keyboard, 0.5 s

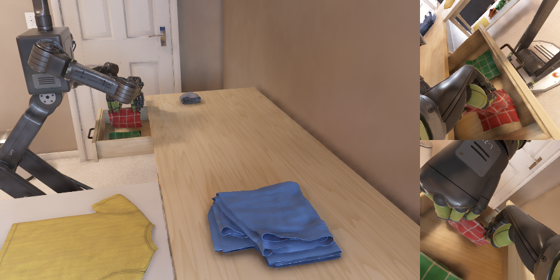R -422 646 1857, -3 99 14, -20 -14 97, 0, tips 16 36 124, 22 49 125, 3 49 126, -13 47 122, -28 49 109. L -537 644 1830, -5 99 14, -21 -15 97, 0, tips 15 -33 124, 21 -47 124, 2 -47 125, -12 -47 122, -27 -49 109. Base. Camera 1423, -1 41 91, 100 2 0

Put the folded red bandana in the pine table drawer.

R> d6 f22 s25 i3 j1 L> d5 f22 s26 i3 j1
